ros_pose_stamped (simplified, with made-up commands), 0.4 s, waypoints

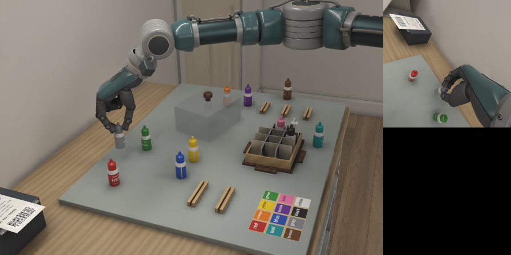R 757 -61 110, 0 1 -100, 90 43 0, 12, tips 15 32 124, 24 60 125, 7 60 125, -10 40 63, -21 39 57. Base. Camera 222 691 596, 37 -79 -48, -92 -40 -5
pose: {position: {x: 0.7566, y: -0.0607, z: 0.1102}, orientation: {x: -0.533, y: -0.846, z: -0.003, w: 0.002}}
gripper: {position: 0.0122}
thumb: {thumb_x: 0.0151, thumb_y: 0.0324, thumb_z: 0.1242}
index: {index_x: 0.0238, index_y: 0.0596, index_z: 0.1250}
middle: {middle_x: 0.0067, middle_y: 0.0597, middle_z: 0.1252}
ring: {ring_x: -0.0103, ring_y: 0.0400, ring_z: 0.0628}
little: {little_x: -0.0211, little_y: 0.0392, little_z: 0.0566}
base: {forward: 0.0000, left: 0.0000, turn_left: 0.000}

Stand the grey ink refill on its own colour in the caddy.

pose: {position: {x: 0.6631, y: -0.0955, z: 0.1467}, orientation: {x: -0.497, y: -0.868, z: -0.005, w: 0.006}}
gripper: {position: 0.0000}
thumb: {thumb_x: 0.0160, thumb_y: 0.0396, thumb_z: 0.1223}
index: {index_x: 0.0228, index_y: 0.0552, index_z: 0.1245}
middle: {middle_x: 0.0057, middle_y: 0.0557, middle_z: 0.1243}
ring: {ring_x: -0.0103, ring_y: 0.0412, ring_z: 0.0599}
little: {little_x: -0.0207, little_y: 0.0412, little_z: 0.0534}
base: {forward: 0.0000, left: -0.0001, turn_left: 0.000}
